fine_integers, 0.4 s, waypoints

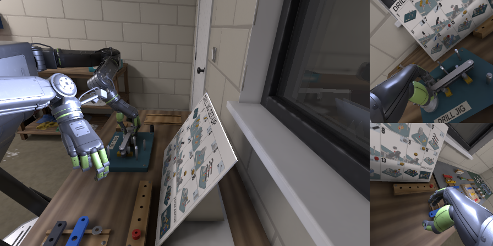R 439 -272 124, 0 0 -100, 71 -70 0, 47, tips 15 16 124, 24 78 125, 6 78 126, -10 40 66, -22 39 59. L 466 37 71, 0 0 -100, -100 6 0, 10, tips 15 -35 123, 22 -60 125, 7 -60 124, -10 -43 56, -22 -41 51. Base. Camera 638 -717 478, 7 90 -43, 100 -5 6
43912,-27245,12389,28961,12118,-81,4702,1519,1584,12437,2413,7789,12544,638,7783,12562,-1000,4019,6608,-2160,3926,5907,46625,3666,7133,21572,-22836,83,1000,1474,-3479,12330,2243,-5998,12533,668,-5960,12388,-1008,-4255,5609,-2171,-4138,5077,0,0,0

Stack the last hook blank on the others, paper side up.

43920,-27252,12385,28957,12116,-83,4697,1531,1530,12438,2417,7823,12545,638,7765,12557,-1005,4017,6590,-2109,3922,5850,46665,3605,6853,21568,-22835,110,0,1826,-6671,10740,2048,-4081,11701,533,-4574,11655,-1020,-4277,5582,-2112,-4090,5161,8,18,-1
